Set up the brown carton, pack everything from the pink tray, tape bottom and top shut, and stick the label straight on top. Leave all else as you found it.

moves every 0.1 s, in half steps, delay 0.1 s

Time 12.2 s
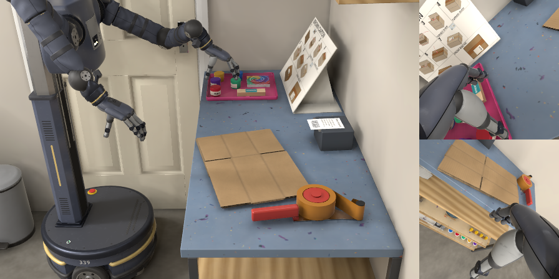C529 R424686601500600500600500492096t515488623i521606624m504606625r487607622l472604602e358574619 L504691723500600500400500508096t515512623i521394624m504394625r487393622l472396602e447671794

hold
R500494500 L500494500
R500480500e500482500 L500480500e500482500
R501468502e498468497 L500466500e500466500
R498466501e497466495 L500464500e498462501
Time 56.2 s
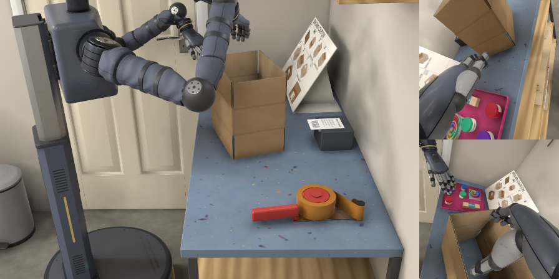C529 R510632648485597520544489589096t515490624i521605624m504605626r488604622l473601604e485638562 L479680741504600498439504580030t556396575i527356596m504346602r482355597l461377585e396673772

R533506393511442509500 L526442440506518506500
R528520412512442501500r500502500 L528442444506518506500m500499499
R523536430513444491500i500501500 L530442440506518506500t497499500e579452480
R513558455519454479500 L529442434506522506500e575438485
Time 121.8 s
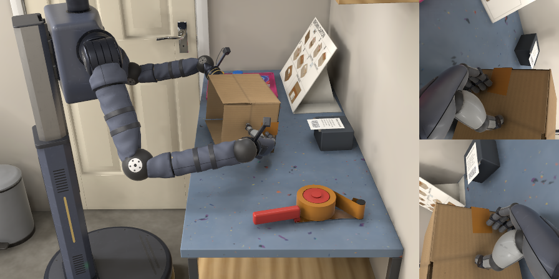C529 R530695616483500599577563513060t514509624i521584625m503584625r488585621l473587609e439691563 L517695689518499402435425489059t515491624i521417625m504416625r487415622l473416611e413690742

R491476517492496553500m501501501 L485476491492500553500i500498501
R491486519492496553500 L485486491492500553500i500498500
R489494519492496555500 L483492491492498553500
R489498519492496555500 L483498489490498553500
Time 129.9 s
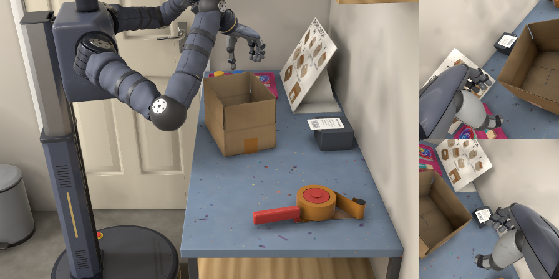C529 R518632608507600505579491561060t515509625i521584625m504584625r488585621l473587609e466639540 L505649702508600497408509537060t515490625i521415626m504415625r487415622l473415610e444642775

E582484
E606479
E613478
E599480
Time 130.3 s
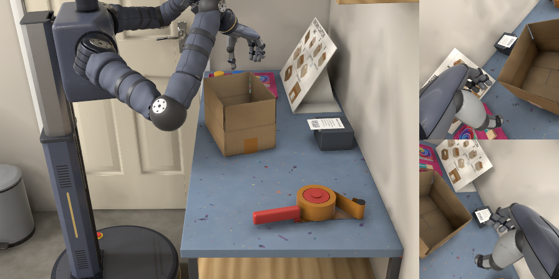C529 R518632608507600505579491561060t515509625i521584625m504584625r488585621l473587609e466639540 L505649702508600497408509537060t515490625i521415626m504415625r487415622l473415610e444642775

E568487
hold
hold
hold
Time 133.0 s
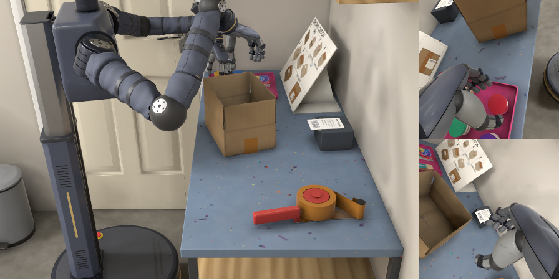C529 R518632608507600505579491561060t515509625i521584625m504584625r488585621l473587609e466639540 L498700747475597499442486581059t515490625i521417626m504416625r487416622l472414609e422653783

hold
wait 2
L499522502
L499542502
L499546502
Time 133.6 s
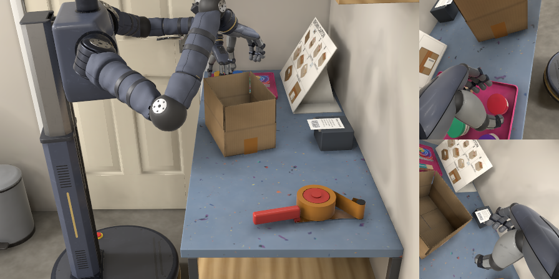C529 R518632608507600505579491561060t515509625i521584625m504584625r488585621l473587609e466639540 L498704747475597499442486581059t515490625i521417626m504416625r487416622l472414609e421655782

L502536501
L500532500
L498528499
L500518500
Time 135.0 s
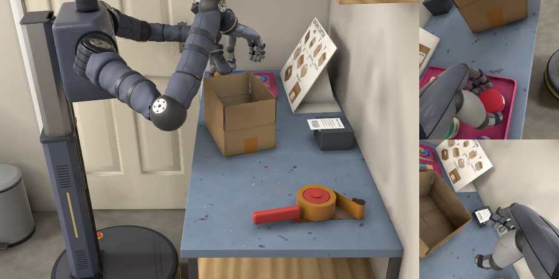C529 R518632608507600505579491561060t515509625i521584625m504584625r488585621l473587609e466639540 L498712747475597499442486581046t515485625i521423626m504424625r487423622l473424609e421658781

Lt500495500i500506500m500505500r500506500l500506500
Lt500499500i500502500m500501500r500506500l500503500
Lt500491498i500504499m500502499
Lt501482497i500508498m500503499
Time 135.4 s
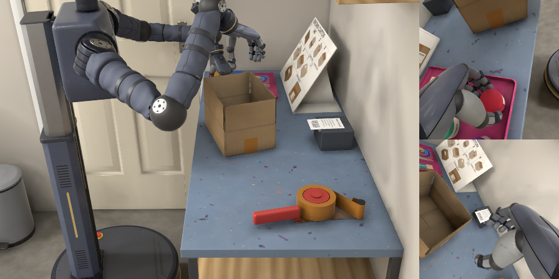C529 R518632608507600505579491561060t515509625i521584625m504584625r488585621l473587609e466639540 L498712747475597499442486580042t515484625i521427626m504427626r487431622l472431609e421658781

Lt501476495i500512497m500506498
L500498500t501478495
L500486500t501478495i499514497m500509498r500503500l500502500
L500468496498502499500t502478495
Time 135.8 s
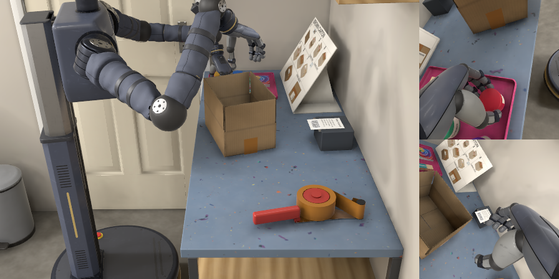C529 R518632608507600505579491561060t515509625i521584625m504584625r488585621l473587609e466639540 L498712748475597499442486581038t515481624i522427626m504427626r487432622l472431609e421658781

L499436474490504498500
L498408448484508498500e511478506
L499402427484510498500
L498410412487508500500
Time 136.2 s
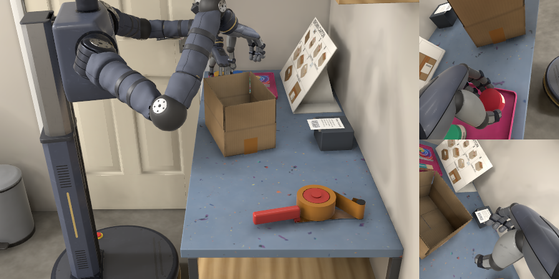C529 R518632608507600505579491561060t515509625i521584625m504584625r488585621l473587609e466639540 L498697740476597492446493584038t516481624i521428626m504427626r487435622l472433609e423654782

L500418402490508503500
L501420400494508504500
L501424398495506502500
L502428396495506502500
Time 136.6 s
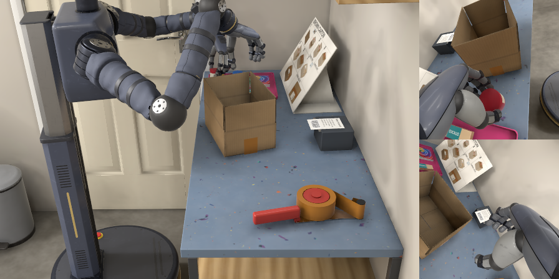C529 R518632608507600505579491561060t515509625i521584625m504584625r488585621l473587609e466639540 L499681722475596488450498587038t516481624i521428626m504427626r487435622l472433609e431653779

L504432393497508503500
L504434391499508504500
L505438389499508504500e574478444
L506444387499506504500
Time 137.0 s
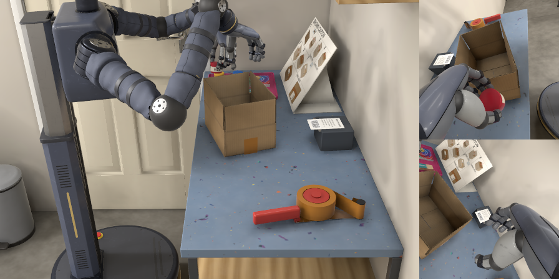C529 R518632608507600505579491561060t515509625i521584625m504584625r488585621l473587609e466639540 L500666699472595488455498589038t516481624i521428626m504427626r487435622l472433609e446652769

L508450386503506503500
L509460388506508500500
L509478397508510496500
L508498409510508495500
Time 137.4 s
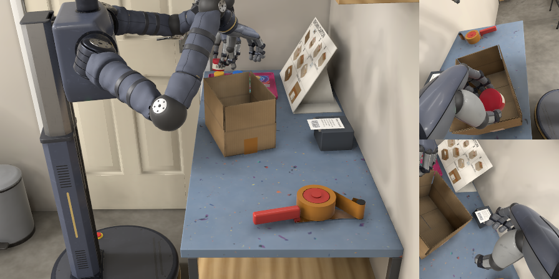C529 R518632608507600505579491561060t515509625i521584625m504584625r488585621l473587609e466639540 L502655674469595492460495592038t516481624i521428626m504427626r487435622l472433609e462646754

L507522434514506492500
L505538459517506489500
L500530483512504492500
hold
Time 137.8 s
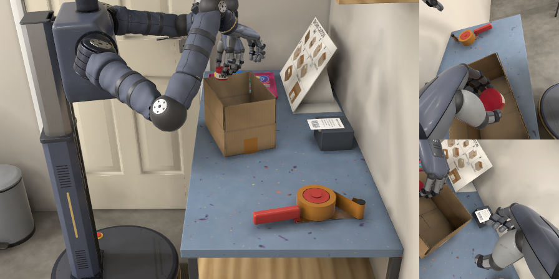C529 R518632608507600505579491561060t515509625i521584625m504584625r488585621l473587609e466639540 L504659660474596503465487593038t516481624i521428626m504427626r487435622l472433609e470643741

hold
L500500500
L500506500
L500542500t500478495m501509497
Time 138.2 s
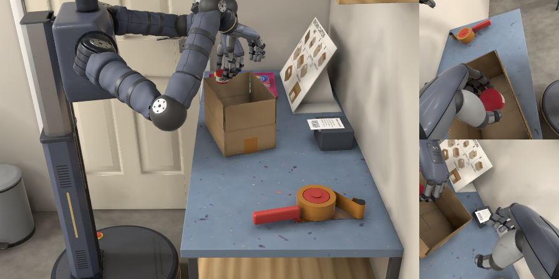C529 R518632608507600505579491561060t515509625i521584625m504584625r488585621l473587609e466639540 L504661659475597505465486593038t516481624i521428626m504427626r487435622l472433609e470643741

L500580500
L499600502
L499602502e479544509
L498602499
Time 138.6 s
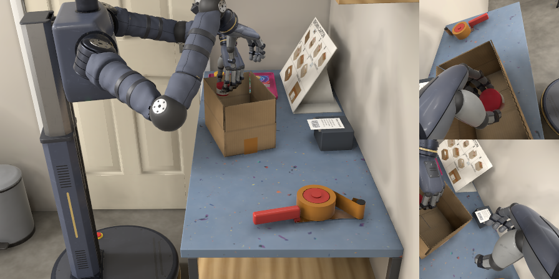C529 R518632608507600505579491561060t515509625i521584625m504584625r488585621l473587609e466639540 L504678659475597505465486593038t515481624i521428626m504427626r487435622l472433609e466653742

L500600500
L500598500
L499592502
L499572502
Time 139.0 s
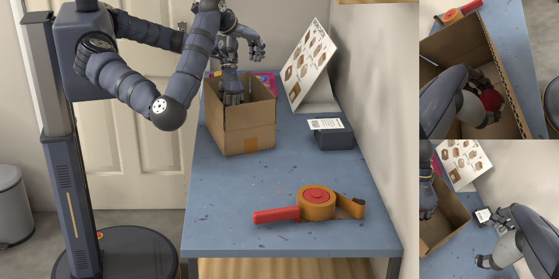C529 R518632608507600505579491561060t515509625i521584625m504584625r488585621l473587609e466639540 L504697659475597505465486593038t515481624i521428626m504427626r487435622l472433609e462660742

L500550500
L499538497
L498532499
L500518500
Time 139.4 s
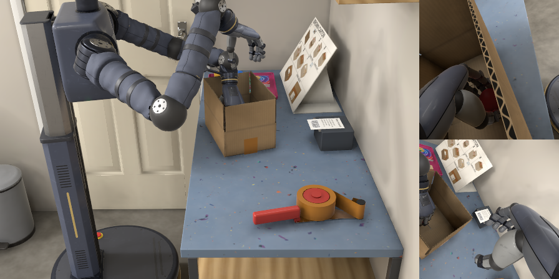C529 R518632608507600505579491561060t515509625i521584625m504584625r488585621l473587609e466639540 L504710659475597505465486593038t515481624i521428626m504427626r487435622l472433609e459666741

hold
hold
hold
L500500500
hold
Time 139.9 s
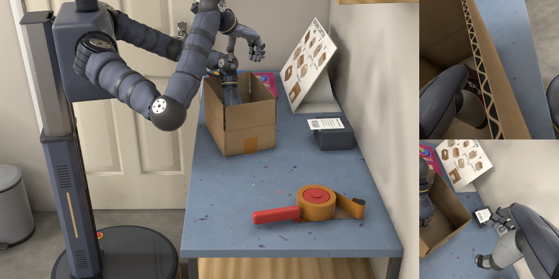C529 R518632608507600505579491561060t515509625i521584625m504584625r488585621l473587609e466639540 L504711659475597505465486593038t515481625i521428626m504427625r487435622l472433609e459667741

hold
hold
L500500500
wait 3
Lt501479495m500508498
Lt501490498i500506499m500504499
Lt500501500i500499500m501500500
Lt500501500i500498500m500498500r500498500l500498500
Lt500502500i500497500m500497500r500496500l500496500
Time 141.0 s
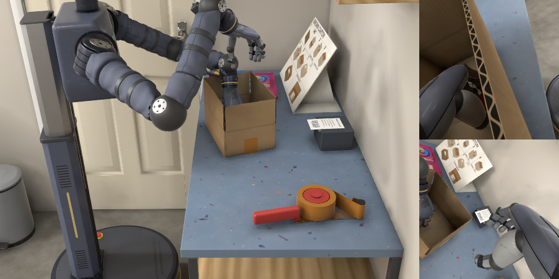C529 R518632608507600505579491561060t515509625i521584625m504584625r488585621l473587609e466639540 L504711659475597505465486593041t516483624i521427626m504427625r487435622l472433609e459667741

Lt500503500i500496500m500496500r500495500l500495500
Lt500508500i500491500m500492500r500487500l500486500
Li500491500m500492500r500488500l500485500
Lt500505500i500494500r500489500
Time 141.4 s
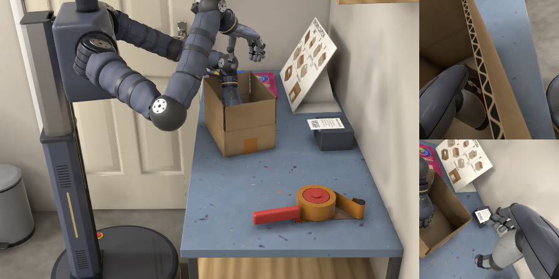C529 R518632608507600505579491561060t515509625i521584625m504584625r488585621l473587609e466639540 L504711659475597505465486593053t515488625i521420626m504420625r487426622l472422609e459667741

Lt500501500r500493500
hold
L499488502l500499500
L499470502
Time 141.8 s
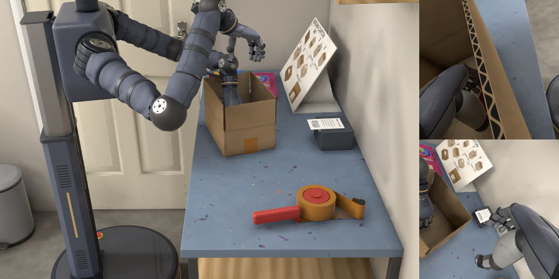C529 R518632608507600505579491561060t515509625i521584625m504584625r488585621l473587609e466639540 L504711659475597505465486593059t515491625i521416626m504416625r487416622l472414609e459666741

L500436500
L500398500
L500372500
L500368500
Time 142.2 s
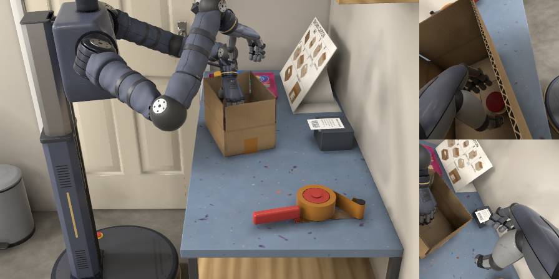C529 R518632608507600505579491561060t515509625i521584625m504584625r488585621l473587609e466639540 L504698659475597505465486593059t515490625i521416626m504416625r487416622l472413609e462662742

L500370500500500500500
L500370500
L494390528508504501500e522430504
L486426572522510504500e507436526
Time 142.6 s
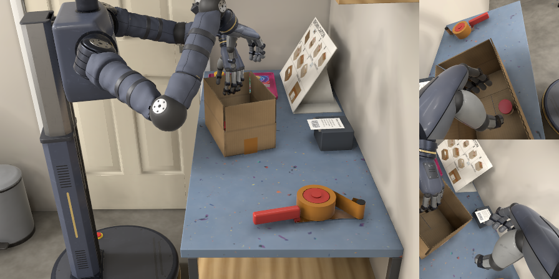C529 R518632608507600505579491561060t515509625i521584625m504584625r488585621l473587609e466639540 L504667660476597506466486593059t515490625i521416626m504416625r487416622l472413609e469645742

L481466608525512507500e488460549
L482498628515510510500e468490569
L486522636507508509500e450508584
L490534637503508510500
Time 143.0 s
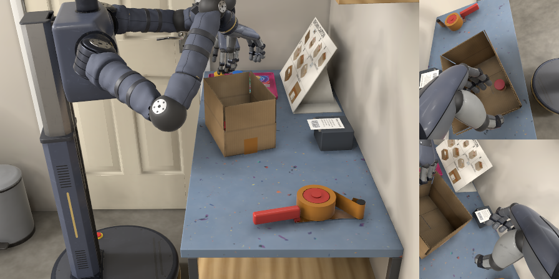C529 R518632608507600505579491561060t515509625i521584625m504584625r488585621l473587609e466639540 L499661683472594521473472592059t515490625i521416626m504416625r487416622l472413609e462641756

L492536636499508508500
L493540634497506508500
L496542633498506506500
L498546632498506506500
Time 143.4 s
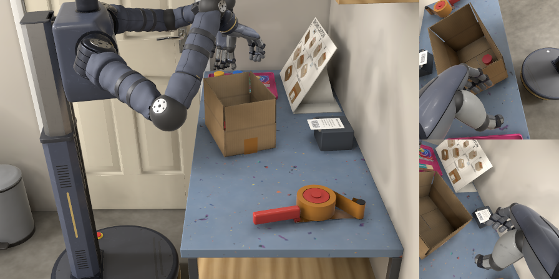C529 R518632608507600505579491561060t515509625i521584625m504584625r488585621l473587609e466639540 L497669713469593521480472594059t515490625i521416626m504416625r487416622l472413609e449644770

L501548630496506505500
L503550629495506502500
L505554625494506500500
L505558624492506499500
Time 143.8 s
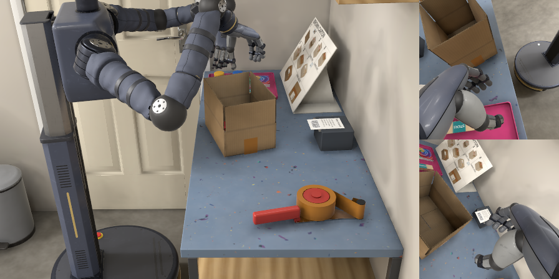C529 R518632608507600505579491561060t515509625i521584625m504584625r488585621l473587609e466639540 L497678737467593519484475595059t515490625i521416626m504416625r487416622l472413609e440645776

L506560615491508497500e481500512
L508560599492508493500
L506558575493508489500
L505558551492508486500
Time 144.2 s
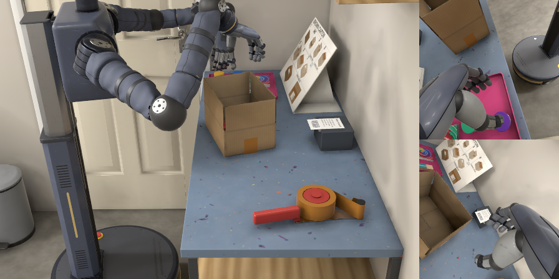C529 R518632608507600505579491561060t515509625i521584625m504584625r488585621l473587609e466639539 L498691762470594514488482598059t515490625i521416626m504416625r487416622l472413609e435646779

L502542530496506488500
L500520511
L502502501501500498500
L501498498
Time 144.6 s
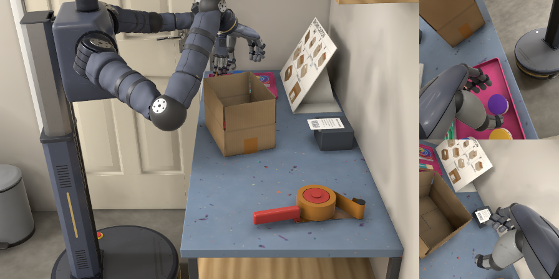C529 R518632608507600505579491561060t515509625i521584625m504584625r488585621l473587609e466639539 L499700769478597511491486599059t515490625i521416626m504416625r487416622l472413609e434649779

hold
hold
L500522500
L499542502
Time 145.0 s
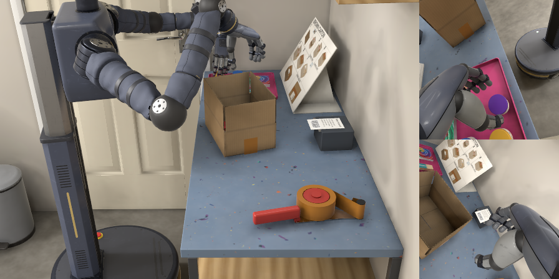C529 R518632608507600505579491561060t515509625i521584625m504584625r488585621l473587609e466639540 L499700769478597511490486599059t515490625i521416626m504416625r487416622l472413609e434649779

L500546500
L500536500
L500532500
L500528500
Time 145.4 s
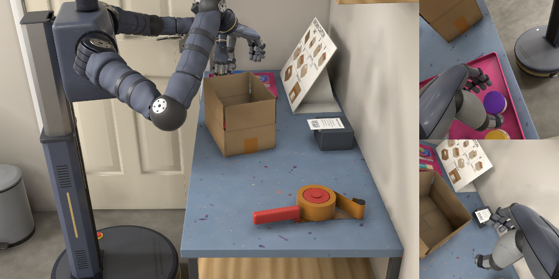C529 R518632608507600505579491561060t515509625i521584625m504584625r488585621l473587609e466639540 L499708769477597511490486599059t515490625i521416626m504416625r487416622l472413609e434652778

L500518500
hold
hold
hold
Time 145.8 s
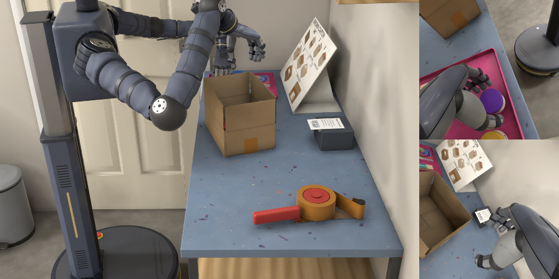C529 R518632608507600505579491561060t515509625i521584625m504584625r488585621l473587609e466639540 L499712769478597511490486599059t515490625i521416626m504416625r487416622l472413609e435653777

Lt500495500i500504500m500505500r500505500l500506500
hold
Li500504500m500505500r500505500l500506500
Lt500496500i500505500m500505500r500505500l500506500
Lt500496500i500506500m500505500r500506500l500506500
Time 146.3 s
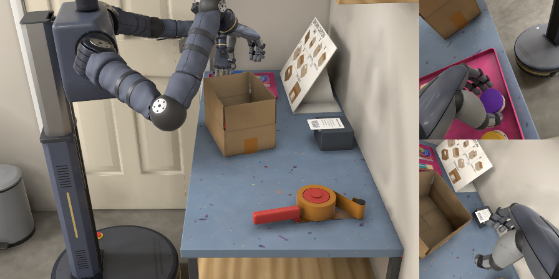C529 R518632608507600505579491561060t515509625i521584625m504584625r488585621l473587609e466639540 L499712769478597511490486599050t515486625i521420626m504421625r487421622l472420609e435653777

Lt500496500m500505500r500506500l500506500
Lt499496500i500506500m500505500r500506500l500506500
Lt499500500i500507500m500505500r500506500l500506500
Lt500499500i500502500m500501500l500503500
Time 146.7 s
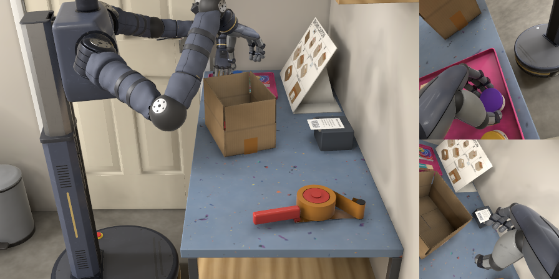C529 R518632608507600505579491561060t515509625i521584625m504584625r488585621l473587609e466639540 L499712769478597511490486599041t515484625i521427626m504427626r487430622l472429609e435653777

Lt501490498i500504499m500501499
Lt502480496i499506498m500502499
Lt502476494i499511497m500505498
L500492500t501479495m500507498
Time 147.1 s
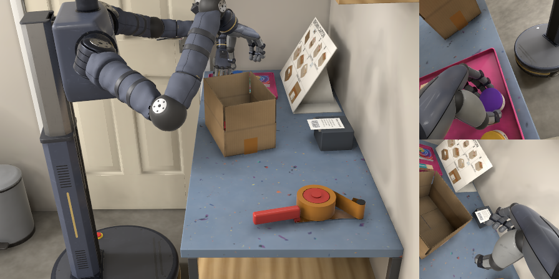C529 R518632608507600505579491561060t515509625i521584625m504584625r488585621l473587609e466639540 L499712769478597511490486599039t516481624i521426626m504426625r487432622l472430609e435653777

L500478500t501479496i500514497m500509498r500502500l500502500
L502454484499496502500t501480496
L508422456499490508500
L512408428500486511500e514474503
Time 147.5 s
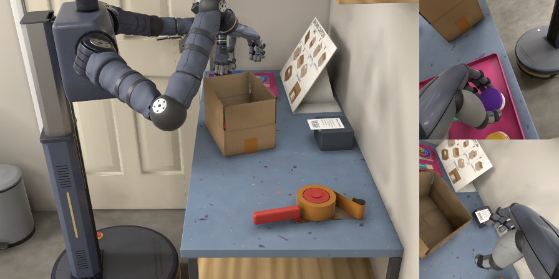C529 R518632608507600505579491561060t515509625i521584625m504584625r488585621l473587609e466639540 L500702765475596510487486598038t515480624i521427626m504427626r487434622l472432609e435651778

L515414407498486510500
L516424399497488508500
L518430394495488507500
L518434394496488505500
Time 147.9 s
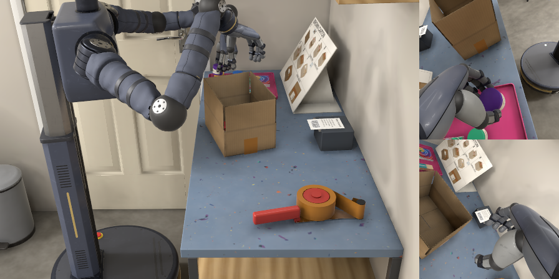C529 R518632608507600505579491561060t515509625i521584625m504584625r488585621l473587609e466639540 L503687747469595507480486597038t515480624i521427626m504427626r487434622l472432609e438648777

L517440391496490505500
L518442389497490503500e541490470
L519444385497490503500e542486467
L517446385496490500500
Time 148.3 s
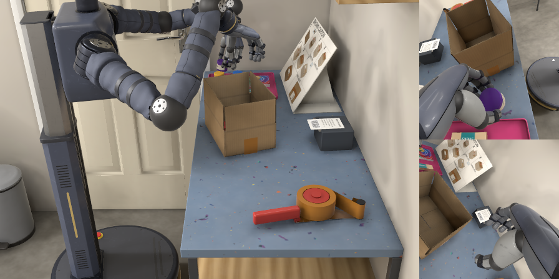C529 R518632608507600505579491561060t515509625i521584625m504584625r488585621l473587609e466639540 L507673720466594502472488595038t515480624i521427626m504427626r487434622l472432609e449646769

L517448385496490500500
L519452385497490501500
L520456384498490499500
L519460381499492497500
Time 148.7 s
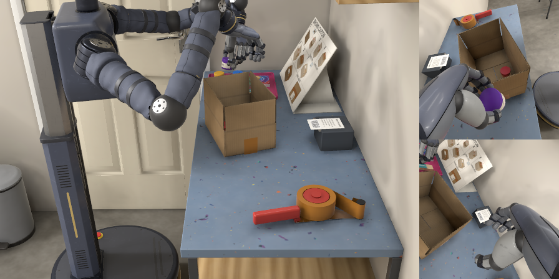C529 R518632608507600505579491561060t515509625i521584625m504584625r488585621l473587609e466639540 L512662695465594498465490593038t515480624i521427626m504427626r487434622l472432609e460643758

L518464383500492496500
L515474390502492494500e540476438
L513484400503494492500
L511502419506496489500
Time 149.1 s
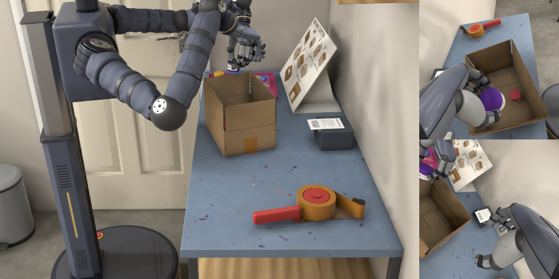C529 R518632608507600505579491561060t515509625i521584625m504584625r488585621l473587609e466639540 L516656671469595497460489591038t515480624i521427626m504427626r487434622l472432609e469639744

L507522441511500487500
L505526463510500489500
L502514484
hold
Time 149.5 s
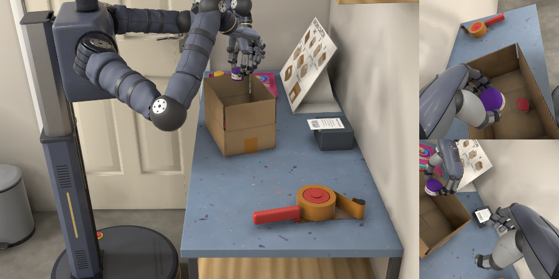C529 R518632608507600505579491561060t515509625i521584625m504584625r488585621l473587609e466639540 L518660662475597504459486590038t515480624i521427626m504427626r487434622l472432609e472638738

hold
L499500502
hold
L500506500
